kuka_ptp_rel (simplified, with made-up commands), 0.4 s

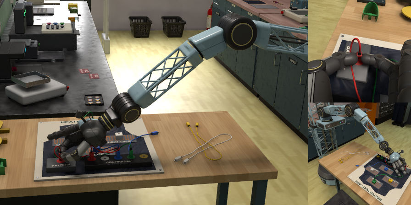R joints 0 74 3 56 -29 -6 111, 1161 39 914, 82 9 -56, 12 -99 3, 5, tips 0 -16 157, 30 102 174, 0 12 160, -30 95 176. Torso joints 592. Base. Camera 1180 1562 1701, -20 -91 -36, -98 20 4

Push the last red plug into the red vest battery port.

PTP_REL {A1 -0.20, A2 0.67, A3 -0.34, A4 -0.59, A5 0.39, A6 -0.22, A7 -0.03}
GRIP(0.0)
